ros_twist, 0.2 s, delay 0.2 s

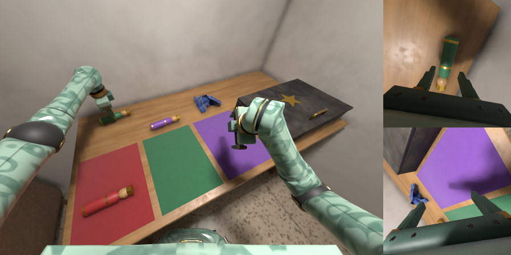R 474 -163 142, 50 -1 -87, -87 0 -50, 110. L 669 424 69, 17 11 -98, 83 52 20, 54. Base. Head 0 50. Camera 169 0 527, 64 0 -77, 0 -100 0

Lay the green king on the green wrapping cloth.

right_twist: {linear: {x: 0.000, y: 0.000, z: 0.000}, angular: {x: 0.00, y: 0.00, z: 0.00}}
right_gripper: {position: 0.110}
left_twist: {linear: {x: 0.005, y: 0.018, z: -0.081}, angular: {x: 0.00, y: 0.00, z: 0.00}}
left_gripper: {position: 0.054}
cmd_vel: {linear: {x: 0.000, y: 0.000}, angular: {z: 0.00}}
head: {pan: 0.00, tilt: 0.00}
